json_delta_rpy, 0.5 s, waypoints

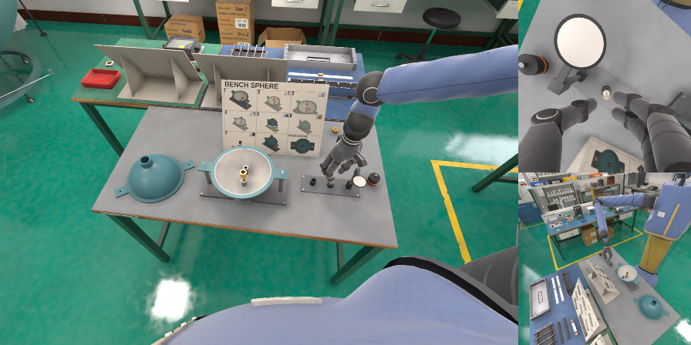R 580 -426 96, 1 1 -100, -18 98 1, 24, tips 0 -24 176, 15 22 178, -15 23 178. Head -13 55. Camera 126 -25 868, 55 -13 -82, -23 -97 0

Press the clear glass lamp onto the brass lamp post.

{"arm": {"position": {"x": -2.1, "y": 1.4, "z": -15.6}, "rotation": {"roll": 0.0, "pitch": -0.1, "yaw": -0.1}, "thumb": {"thumb_x": 0.0, "thumb_y": -0.2, "thumb_z": 0.1}, "index": {"index_x": 0.0, "index_y": 0.2, "index_z": 0.1}, "middle": {"middle_x": 0.0, "middle_y": -0.6, "middle_z": 0.2}}}
